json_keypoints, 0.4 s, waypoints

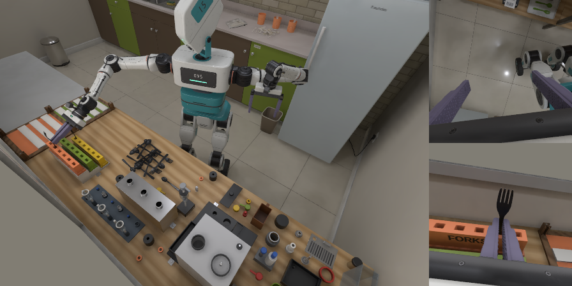R 616 -641 165, 84 -37 -39, -40 -91 0, 8. L 199 380 264, 0 0 -100, 0 -100 0, 128. Base. Camera 1148 314 1016, -65 -13 -75, -24 97 4
{"right": {"points": [515.0, -596.1, 212.1, 621.6, -627.9, 165.0, 610.2, -653.5, 164.9]}, "left": {"points": [199.3, 379.7, 383.8, 199.5, 305.6, 263.8, 199.2, 453.6, 263.7]}, "base": [0.0, 0.0, 0.000]}

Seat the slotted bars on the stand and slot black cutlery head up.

{"right": {"points": [514.0, -595.9, 213.0, 623.6, -620.8, 165.9, 606.2, -660.2, 165.8]}, "base": [0.3, 0.1, 0.000]}
